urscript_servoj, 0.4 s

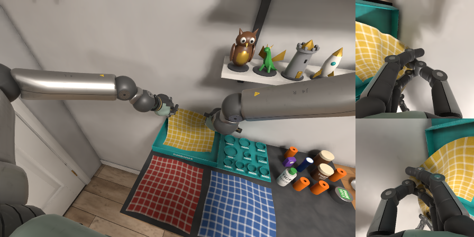R joints 112 7 -125 101 -45 -33 7, 660 30 172, 74 17 -66, -68 18 -71, 0, tips 0 0 143, 23 -8 143, 0 12 150, -23 -6 143. L joints 105 56 -117 114 -33 -30 -39, 667 229 180, 74 -17 -65, 67 18 72, 0, tips 0 -3 142, 23 8 142, 0 -15 150, -23 8 143. Torso joints 789. Base. Camera 134 27 650, 69 22 -69, 31 -95 0
servoj([1.9563, 0.1306, -2.1825, 1.7714, -0.7877, -0.5723, 0.1168]) # right
rq_move(255) # right
set_thumb([0.000, 0.000, 0.143]) # right
set_index([0.023, -0.008, 0.143]) # right
set_middle([0.000, 0.012, 0.150]) # right
set_ring([-0.023, -0.006, 0.143]) # right
servoj([1.8275, 0.9827, -2.0451, 1.9842, -0.5830, -0.5236, -0.6791]) # left
rq_move(255) # left
set_thumb([0.000, -0.003, 0.142]) # left
set_index([0.023, 0.008, 0.142]) # left
set_middle([0.000, -0.015, 0.150]) # left
set_ring([-0.023, 0.008, 0.143]) # left
set_torso([0.789])
set_base([0.000, 0.000, 0.0000])

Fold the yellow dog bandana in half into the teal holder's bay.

servoj([1.9263, 0.1202, -2.2113, 1.7117, -0.7318, -0.5640, 0.0686]) # right
set_thumb([0.000, 0.011, 0.136]) # right
set_middle([0.000, -0.006, 0.142]) # right
set_ring([-0.023, -0.005, 0.143]) # right
servoj([1.8117, 0.9470, -2.0671, 1.9188, -0.5362, -0.5015, -0.7027]) # left
set_thumb([0.000, -0.012, 0.137]) # left
set_index([0.023, 0.008, 0.143]) # left
set_middle([0.000, 0.004, 0.142]) # left
set_ring([-0.023, 0.008, 0.142]) # left
set_base([0.000, 0.000, -0.0002])
